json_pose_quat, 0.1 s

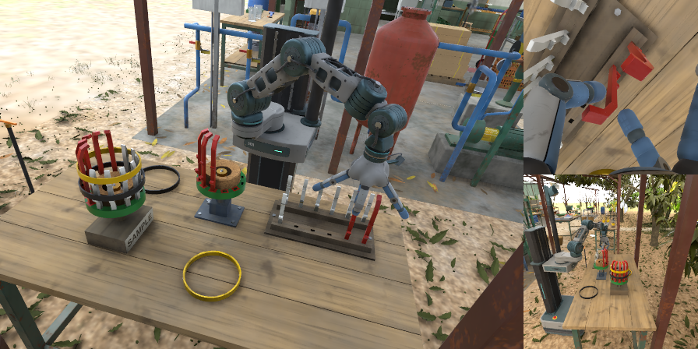R 434 399 160, 0 0 -100, 100 -5 0, 26, tips 0 -21 158, 124 0 139, 0 24 157, -124 0 138. Base. Camera 1211 314 714, -80 -21 -56, -32 94 10
{"arm": {"position": [0.434, 0.399, 0.160], "rotation": [0.001, -0.724, -0.689, 0.002], "gripper": 0.026, "thumb": [0.000, -0.021, 0.158], "index": [0.124, 0.000, 0.139], "middle": [0.000, 0.024, 0.157], "ring": [-0.124, 0.000, 0.138]}, "base": [0.000, 0.000, 0.000]}

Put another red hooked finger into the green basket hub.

{"arm": {"gripper": 0.018, "thumb": [0.000, -0.016, 0.158], "middle": [0.000, 0.020, 0.157], "ring": [-0.124, 0.000, 0.139]}}
